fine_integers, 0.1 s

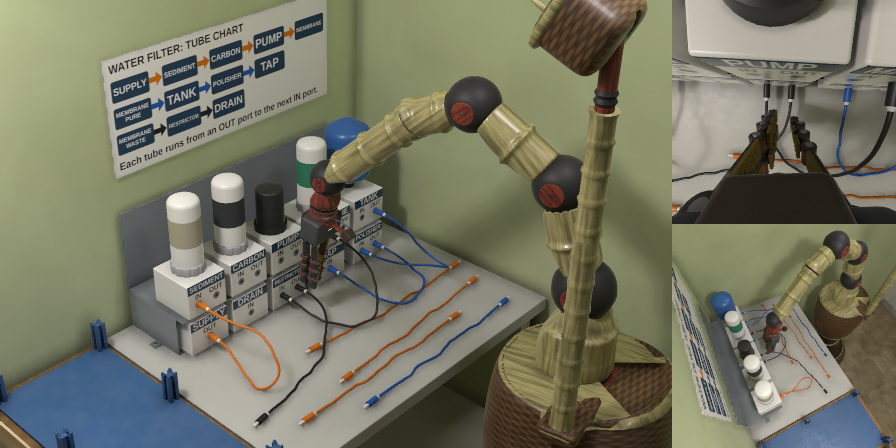R 676 40 105, 17 -1 -99, -5 -100 0, 20. Camera -545 1661 1418, 50 -70 -50, -81 -58 0
67563,4042,10512,31243,-746,2647,2019

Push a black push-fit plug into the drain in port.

65011,8329,13538,31366,2616,2609,2021
